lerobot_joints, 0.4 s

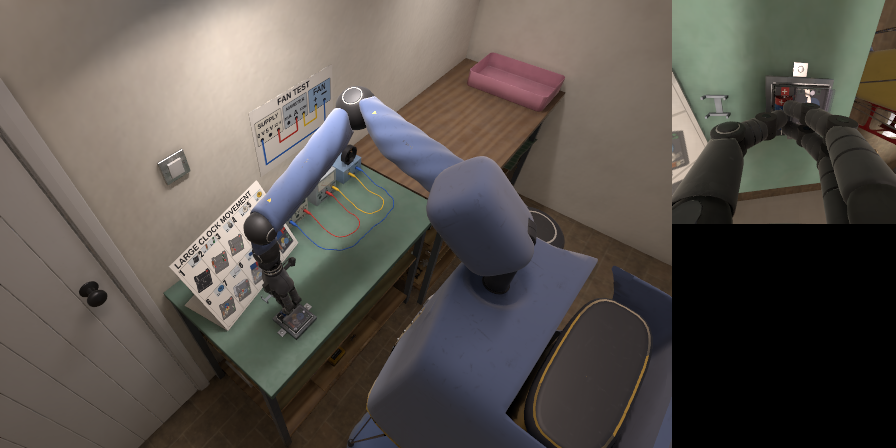R joints 97 13 -115 111 -66 8 4, 574 62 63, -16 -1 -99, -99 -4 16, 0, tips 0 -7 175, 15 8 177, -15 8 177. Torso joints 731. Base. Camera 2 434 1233, 45 -48 -76, -74 -68 -1
{"j1.pos": 97.4, "j2.pos": 12.6, "j3.pos": -114.6, "j4.pos": 110.5, "j5.pos": -65.7, "j6.pos": 8.3, "j7.pos": 3.8, "grip.pos": 0, "thumb_x.pos": 0.0, "thumb_y.pos": -7.0, "thumb_z.pos": 175.2, "index_x.pos": 15.2, "index_y.pos": 8.1, "index_z.pos": 177.4, "middle_x.pos": -15.2, "middle_y.pos": 7.8, "middle_z.pos": 177.4, "t1.pos": 730.5, "forward.pos": 0.0, "left.pos": 0.0, "turn_left.pos": 0.0}

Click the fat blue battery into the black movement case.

{"j1.pos": 97.2, "j2.pos": 12.3, "j3.pos": -114.9, "j4.pos": 110.4, "j5.pos": -65.7, "j6.pos": 7.8, "j7.pos": 4.0, "grip.pos": 0, "thumb_x.pos": 0.0, "thumb_y.pos": -4.8, "thumb_z.pos": 174.5, "index_x.pos": 15.2, "index_y.pos": 7.1, "index_z.pos": 176.9, "middle_x.pos": -15.2, "middle_y.pos": 3.0, "middle_z.pos": 176.8, "t1.pos": 729.8, "forward.pos": 0.0, "left.pos": 0.0, "turn_left.pos": 0.0}
